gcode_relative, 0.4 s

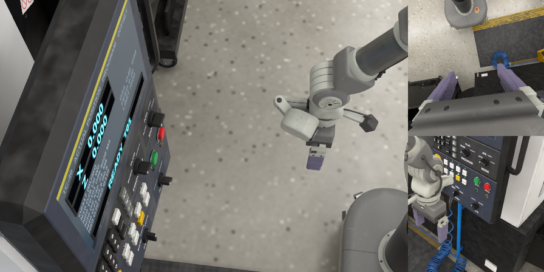R 386 56 1087, 0 0 -100, 0 100 0, 94. Camera 478 672 2271, 10 -45 -89, -99 -15 -4

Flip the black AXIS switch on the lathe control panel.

G91 G1 X6.9 Y3.2 Z-7.4 A-2.2 B-2.7 C0.6 S94.0
